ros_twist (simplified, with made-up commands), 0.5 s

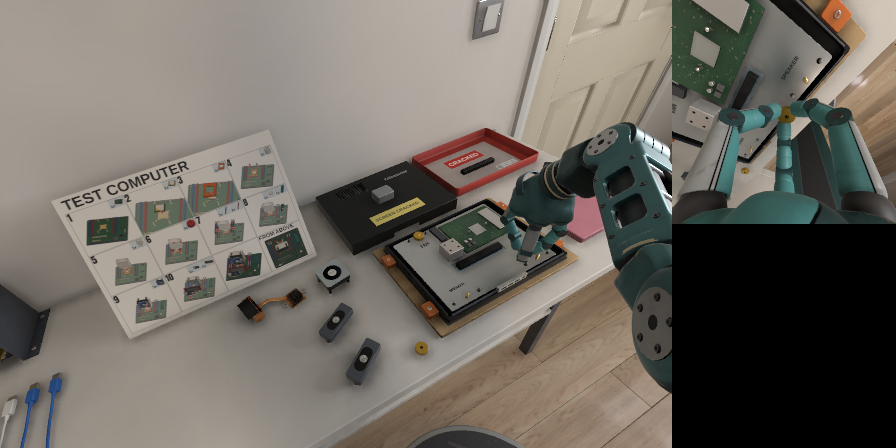R 384 68 72, -1 1 -100, -62 -79 0, 14, tips 0 -13 151, 15 9 151, -14 8 152. Base. Camera -113 183 559, 65 36 -67, 37 -92 -13

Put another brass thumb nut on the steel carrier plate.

twist: {linear: {x: 0.045, y: -0.050, z: -0.031}, angular: {x: 0.00, y: -0.01, z: -0.11}}
gripper: {position: 0.000}
thumb: {thumb_x: 0.000, thumb_y: 0.000, thumb_z: 0.000}
index: {index_x: 0.000, index_y: 0.000, index_z: 0.000}
middle: {middle_x: 0.000, middle_y: 0.000, middle_z: 0.000}
cmd_vel: {linear: {x: 0.000, y: 0.000}, angular: {z: 0.000}}
